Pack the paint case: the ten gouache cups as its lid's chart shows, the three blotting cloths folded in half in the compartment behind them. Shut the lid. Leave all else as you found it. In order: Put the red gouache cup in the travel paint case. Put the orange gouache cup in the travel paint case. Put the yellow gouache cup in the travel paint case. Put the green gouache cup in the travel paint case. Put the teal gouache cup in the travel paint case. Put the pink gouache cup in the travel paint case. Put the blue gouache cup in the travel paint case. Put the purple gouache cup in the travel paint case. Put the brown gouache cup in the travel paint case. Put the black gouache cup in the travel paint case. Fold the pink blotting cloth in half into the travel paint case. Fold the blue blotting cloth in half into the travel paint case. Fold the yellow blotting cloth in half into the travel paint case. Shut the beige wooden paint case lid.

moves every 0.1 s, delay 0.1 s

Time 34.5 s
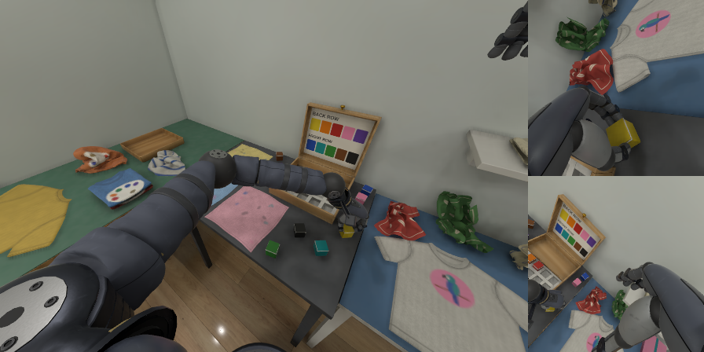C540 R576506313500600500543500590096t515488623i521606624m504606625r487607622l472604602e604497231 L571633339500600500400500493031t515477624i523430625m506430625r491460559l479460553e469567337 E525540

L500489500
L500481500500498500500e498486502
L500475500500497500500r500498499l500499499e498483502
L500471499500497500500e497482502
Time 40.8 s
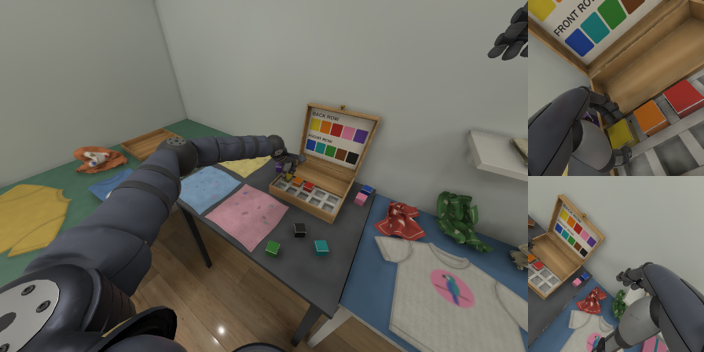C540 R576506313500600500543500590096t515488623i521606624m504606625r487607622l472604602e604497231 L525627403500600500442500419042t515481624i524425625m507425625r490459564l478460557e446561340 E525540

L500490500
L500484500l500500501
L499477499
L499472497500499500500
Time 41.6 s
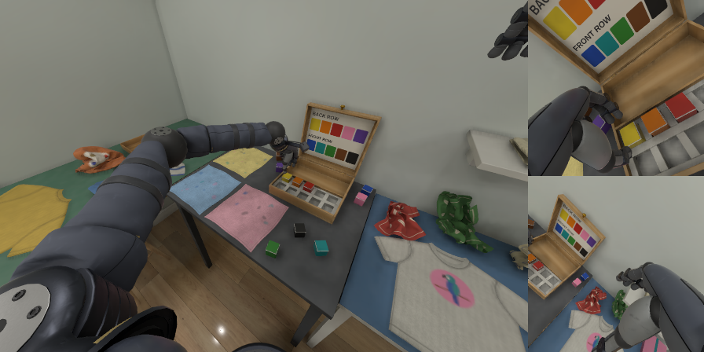C540 R576506313500600500543500590096t515488623i521606624m504606625r487607622l472604602e604497231 L524613397500600500443500418043t515482624i524424625m507424625r490459566l479461560e439553339 E525540

L488500449500496501500t500502500i500499500m500499500e473494494
L488501449499496501500e476496494
L488501450499497500500i500498500m500498500e479496494
L488502450499497500500m500499500e484499495
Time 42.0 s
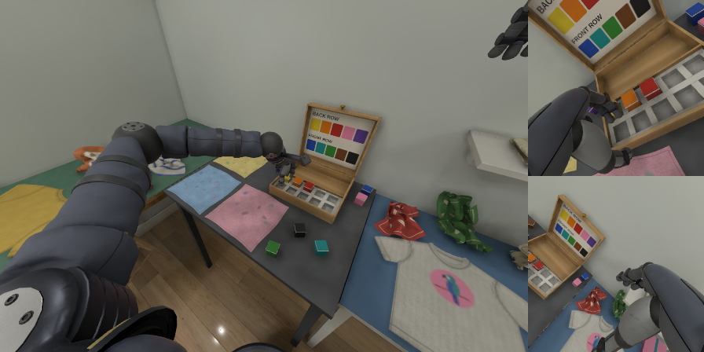C540 R576506313500600500543500590096t515488623i521606624m504606625r487607622l472604602e604497231 L518612374500600501448501414046t515484624i524423625m507423625r490459566l479461560e425550337 E525540

L488502449499496500500t500501500m500499500e485498495
L488501449499496500500
L488501449499497501500t500502500i500499500m500499500
L488500450500497501500
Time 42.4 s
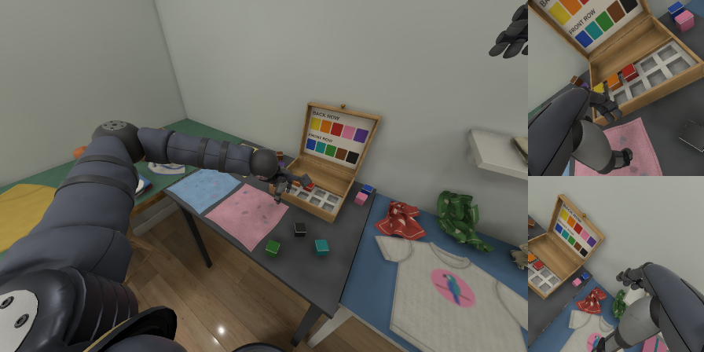C540 R576505313500600500543500590096t515488623i521606624m504606625r487607622l472604602e603496231 L512611352501600500453501412048t515484624i524422625m507422625r490459566l479461560e420549335 E525540

L488502449500496501500i500498500m500498500
L488502449499496501500e506499503
L489506454499497500500t500501500
L492514463499498500500
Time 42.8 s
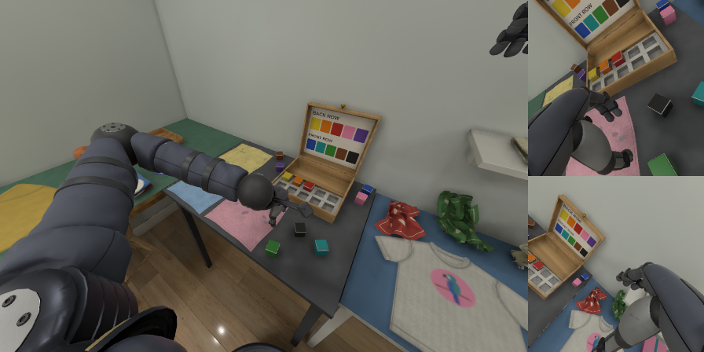C540 R576505313500600500543500590096t515488623i521606624m504606625r487607622l472604602e604496231 L508612333500600501458501409050t515486624i524420625m507420625r490459566l479461560e421550335 E525540

L495520476499499501500
L498521490
L499519498
L500513500
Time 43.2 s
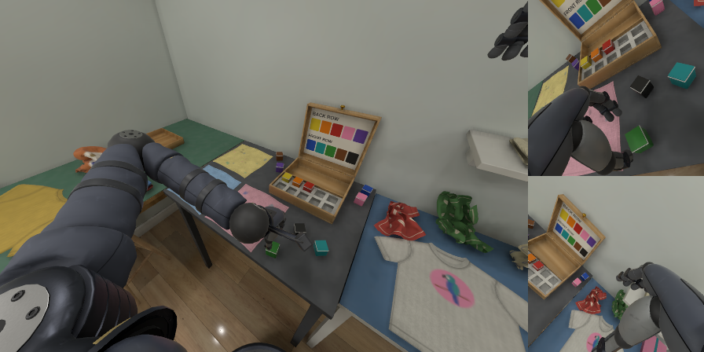C540 R576506313500600500543500590096t515488623i521606624m504606625r487607622l472604602e604497231 L505620322500600500459500409051t514486624i524420625m507420625r490459566l479461560e425555337 E525540

L500507500
hold
hold
hold
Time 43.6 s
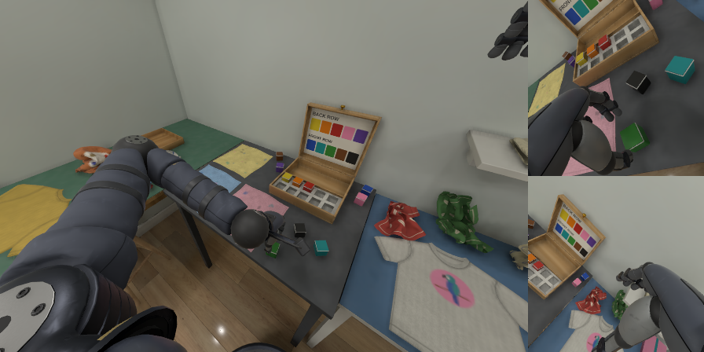C540 R576506313500600500543500590096t515488623i521606624m504606625r487607622l472604602e604497231 L505623322500600500459500409051t514486624i524420625m507420625r490459566l479461560e425558337 E525540

L500503500
L500507500e504501500
L501512500500499500500
L501516500
L500518500
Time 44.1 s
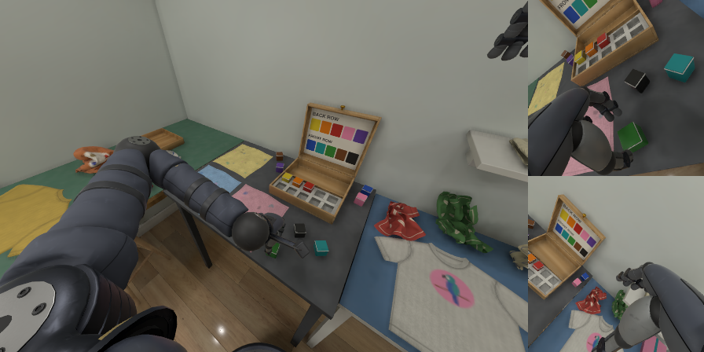C540 R576506313500600500543500590096t515488623i521606624m504606625r487607622l472604602e604497231 L505626322500600500460500408052t514486624i524420625m507420625r490459566l479461560e426559337 E525540

L500515501
L500511500
L500506500
L500503500
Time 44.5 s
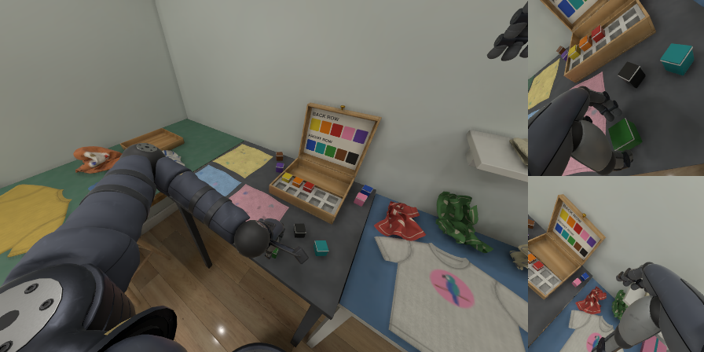C540 R576506313500600500543500590096t515488623i521606624m504606625r487607622l472604602e604497231 L505633322500600500460500408052t514486624i524420625m507420625r490459566l479461560e427563337 E525540

hold
hold
hold
Lt501491500i500508500m500509500
Lt501488500i500512500m500512500
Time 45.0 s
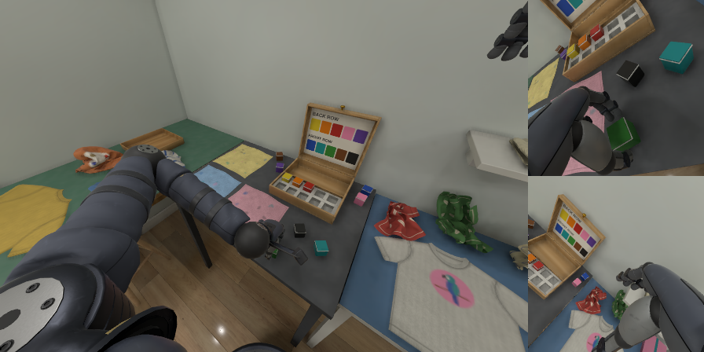C540 R576506313500600500543500590096t515488623i521606624m504606625r487607622l472604602e604497231 L505634322500600500460500408052t514486624i524420625m507420625r490459566l479461560e427564337 E525540

Lt500488500i500512500m500512500
Lt500491500i500505500m500506500
Lt500499500i499500500m500501499
Lt501493498i499502499m499503498r500500498l500499498
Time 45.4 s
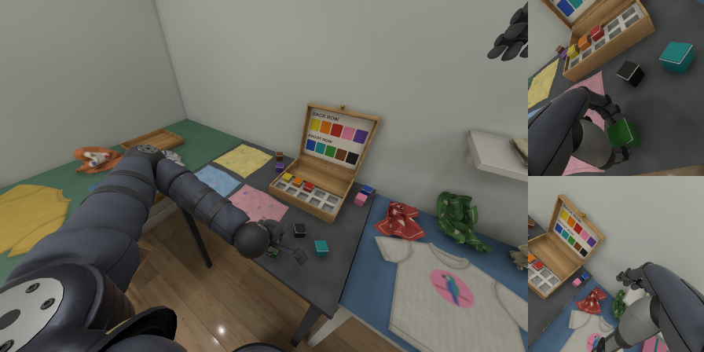C540 R576506313500600500543500590096t515488623i521606624m504606625r487607622l472604602e604497231 L505634322500600500460500408033t515478625i524430626m507430626r490459566l479461560e427564337 E525540

Lt501488496i499506498m499506497r500500497l500500497
Lt501486497m499507498
Lt501486497i499508499m500508498r500500497l501500497
Lr500500497
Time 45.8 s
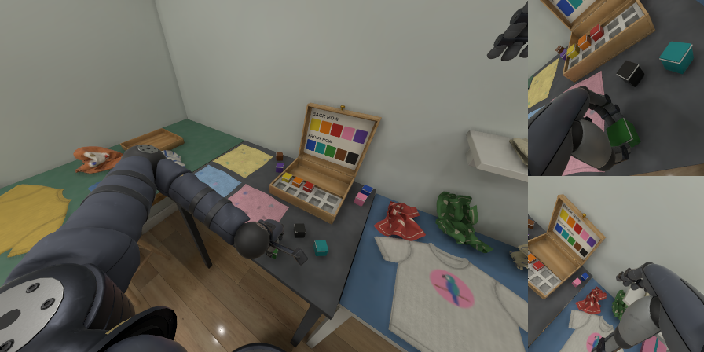C540 R576506313500600500543500590096t515488623i521606624m504606625r487607622l472604602e604497231 L505634322500600500460500408032t515477624i524430625m506430625r490460563l479461557e427564337 E525540

Ll501499498
Lr500500497l500500498
hold
L500498499r500499497l500500498
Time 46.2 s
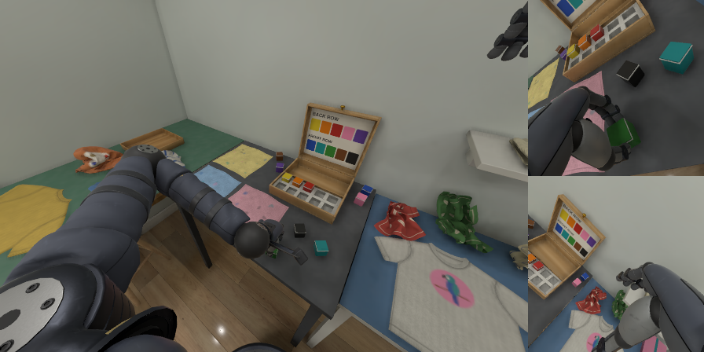C540 R576506313500600500543500590096t515488623i521606624m504606625r487607622l472604602e604497231 L505634322500600500460500408031t515477624i524431626m506431625r491460560l479461554e427564337 E525540

L500495499
L500489500
L500483500r499499498l500499499e498487501
L500476500500501500500e497484500
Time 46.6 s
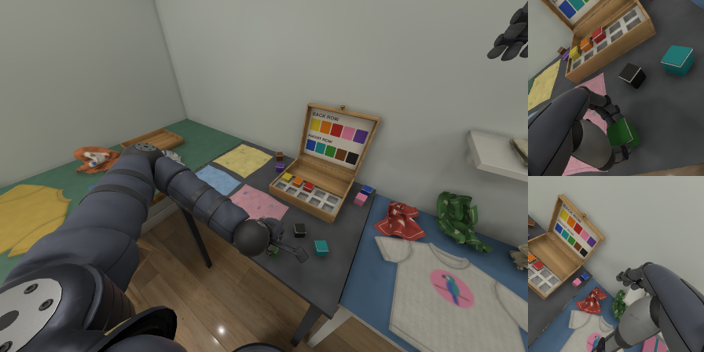C540 R576506313500600500543500590096t515488623i521606624m504606625r487607622l472604602e604497231 L505630322500600500460500408031t515477624i524431626m506431625r491459557l479460553e426563337 E525540

L500472500e495482500
Re500501500 L500470500t500486497r500499499l500499499e495481499
L500469500500501500500e496481498
L503470505e495482498
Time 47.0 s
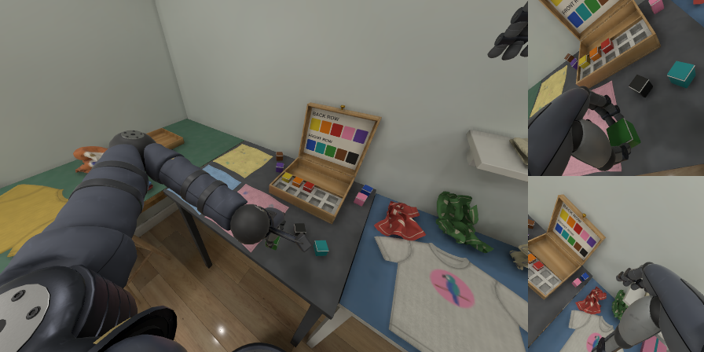C540 R576506313500600500543500590096t515488623i521606624m504606625r487607622l472604602e604497231 L505618322500600500459500409031t515477624i524431626m506431625r490458556l478459551e425555337 E525540

L508472513500502500500e495482498
L514479524500503500500e499486498
L520490534500504500500e502493500
L524497539500504500500e508499502
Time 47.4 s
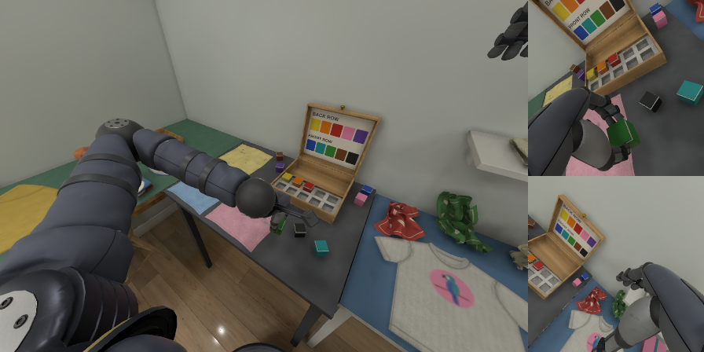C540 R576506313500600500543500590096t515488623i521606624m504606625r487607622l472604602e604497231 L510608330500600500456500410031t515477624i524431626m506431625r490457556l478459551e423548336 E525540

L524500540500504500500e510501503
L524500540500505500500e513500503
L524500540500505499500e514500503
L524500540501504499500
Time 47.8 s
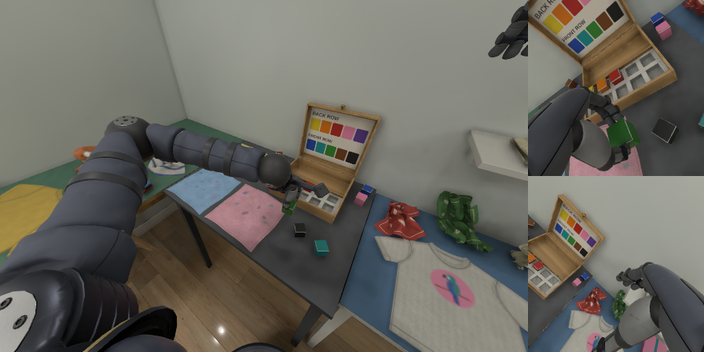C540 R576505313500600500543500590096t515488623i521606624m504606625r487607622l472604602e604497231 L522607349500600499449499414031t515477624i524431626m506431625r490457556l478459551e429546337 E525540

L524500540501504500500
L524500540500504500500
L524500541501504499500
L523503538501504499500e524504504
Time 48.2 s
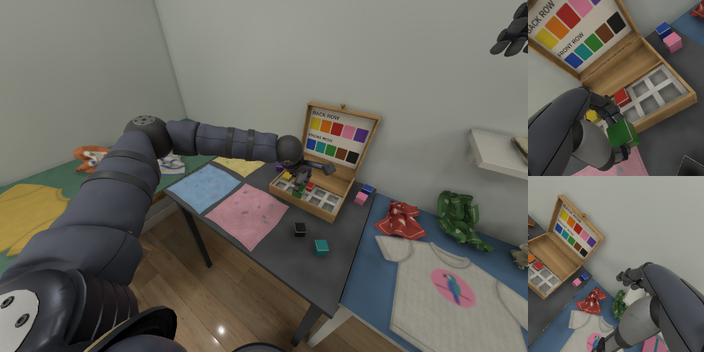C540 R576505313500600500543500590096t515488623i521606624m504606625r487607622l472604602e603496231 L531607364500600499445499417031t515477624i524431626m506431625r490457556l478459551e436547339 E525540

L520509533500503500500e524504503
L514514524501502500500
L507521511
L502521503
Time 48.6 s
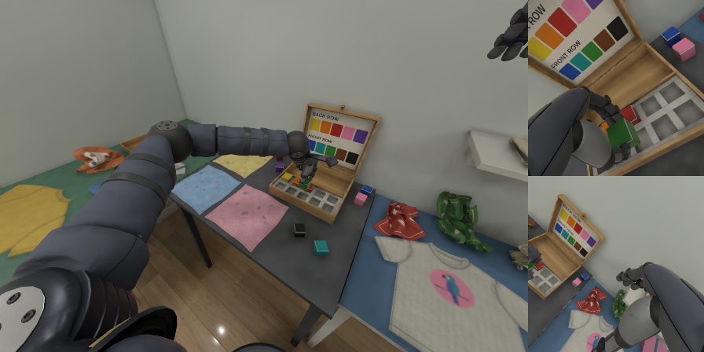C540 R576506313500600500543500590096t515488623i521606624m504606625r487607622l472604602e604497231 L538612377500600500441500419031t515477624i524431626m506431625r490457556l478459551e445551340 E525540

L500520500
L500514500
L500510499
L500505499
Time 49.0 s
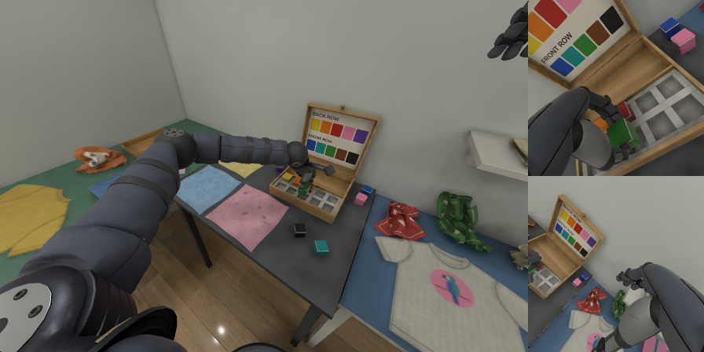C540 R576506313500600500543500590096t515488623i521606624m504606625r487607622l472604602e604497231 L539619377500600500441500419031t515477624i524431626m506431625r490457556l478459551e447555340 E525540

hold
hold
hold
L500501500
L500502500
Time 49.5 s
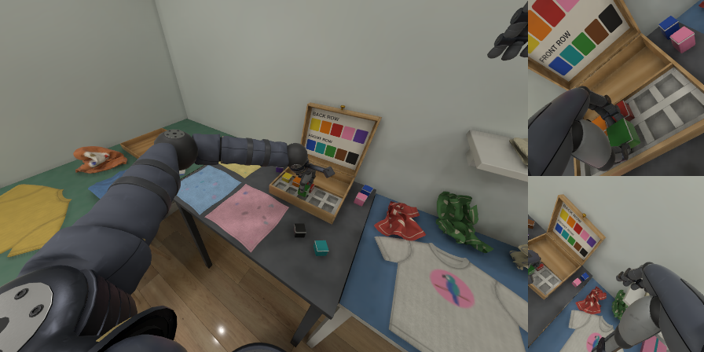C540 R576506313500600500543500590096t515488623i521606624m504606625r487607622l472604602e604497231 L539621377500600500441500419031t515477624i524431626m506431625r490457556l478459551e447556340 E525540

L500504500
L500506500
L500507499
L499507499
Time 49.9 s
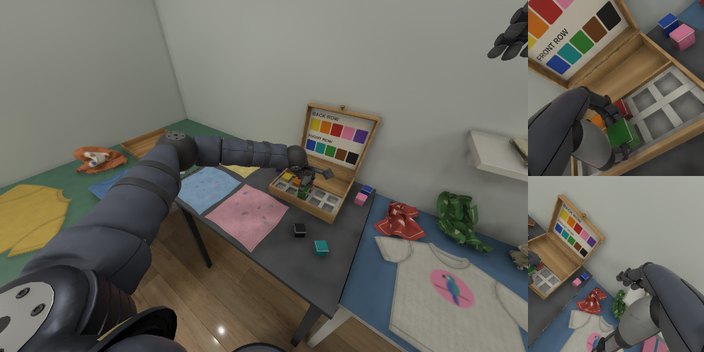C540 R576506313500600500543500590096t515488623i521606624m504606625r487607622l472604602e604497231 L539623377500600500441500419031t515477624i524431626m506431625r490457556l478459551e447557340 E525540

L499507500
L500507500t502486497
L500505500
L500503500
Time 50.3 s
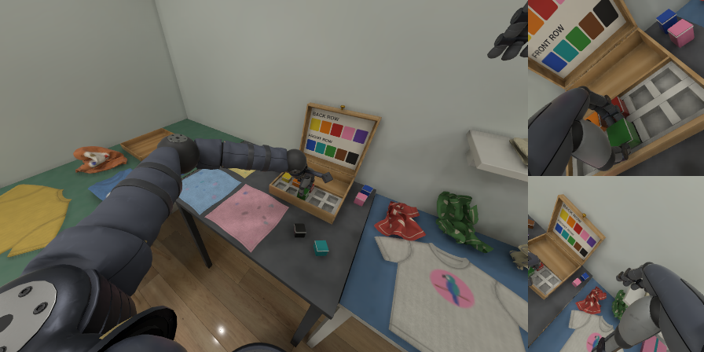C540 R576506313500600500543500590096t515488623i521606624m504606625r487607622l472604602e604497231 L539626377500600500441500419031t515477624i524431626m506431625r490457556l478459551e447559340 E525540

hold
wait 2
Lt500493499i500504499m500503499
Lt499500500i500501500m500501500
Lt500501500i500498500m500498500
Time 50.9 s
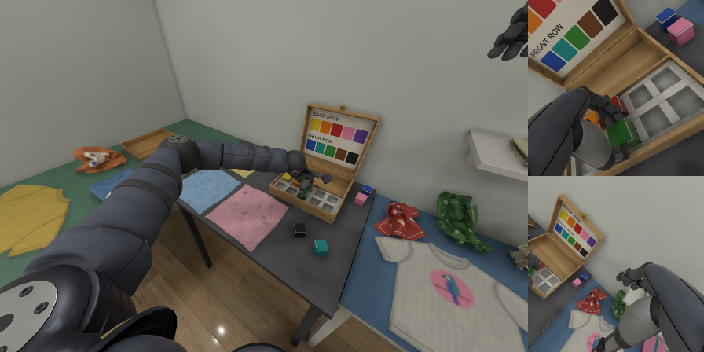C540 R576506313500600500543500590096t515488623i521606624m504606625r487607622l472604602e604497231 L539626377500600500441500419032t515477624i524431626m506431625r490457556l478459551e447559340 E525540

Lt500502500i500497500m500497500
Li500497500
hold
Li500498500m500499500r500500503l500500502
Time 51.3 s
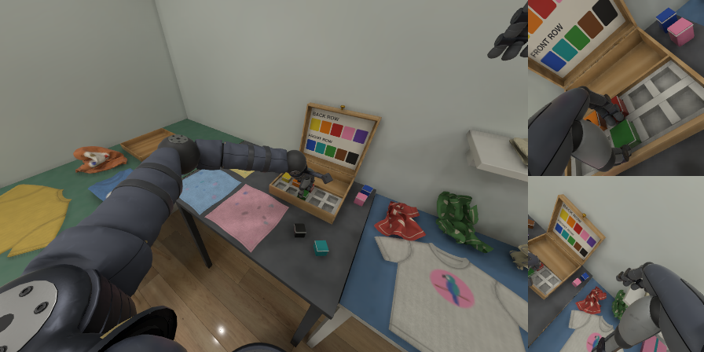C540 R576506313500600500543500590096t515488623i521606624m504606625r487607622l472604602e604497231 L539626377500600500441500419037t515480624i524428626m506428626r490457556l478459551e447559340 E525540

Li500499500r500501503l500501503
Lr500502507l501502506
Lr500501504
Ll500500503
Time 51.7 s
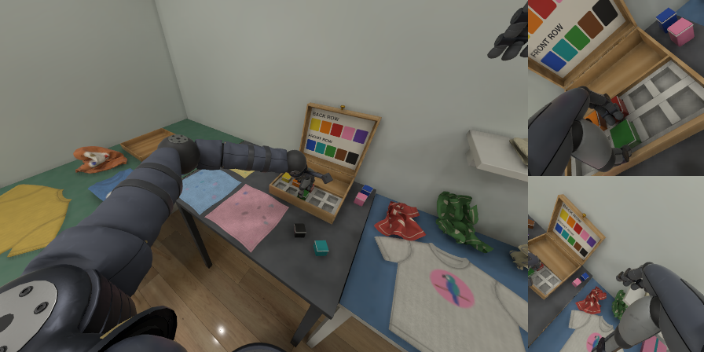C540 R576506313500600500543500590096t515488623i521606624m504606625r487607622l472604602e604497231 L539626377500600500441500419038t515480624i524426626m506427626r490459560l478460554e447559340 E525540

Lr500500502l500500502
hold
L500499500r500500502
L500496500r500500502l500500501
L500490500e498492500
